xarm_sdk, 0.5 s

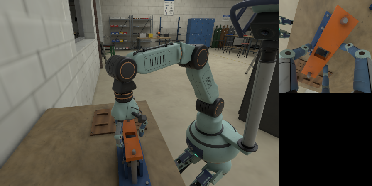R 518 108 151, -3 2 -100, 97 -26 -4, 83, tips 0 -49 147, 43 25 147, -42 25 146. Base. Camera 656 515 516, -38 -83 -41, -91 42 0
arm.set_servo_cartesian([517.5, 107.6, 151.0, -177.7, -0.8, 75.1])
arm.set_gripper_position(494)
arm.move_thumb(0.0, -48.5, 146.5)
arm.move_index(43.1, 25.4, 146.5)
arm.move_middle(-42.4, 25.2, 146.5)
base.move(0.0, 0.0, 0.0)

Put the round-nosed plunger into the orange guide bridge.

arm.set_servo_cartesian([514.6, 106.5, 170.8, -177.7, -0.8, 75.1])
arm.set_gripper_position(420)
arm.move_thumb(0.0, -42.6, 146.5)
arm.move_index(37.6, 21.2, 146.7)
arm.move_middle(-37.3, 21.8, 146.7)
base.move(-0.2, 0.0, 0.0)
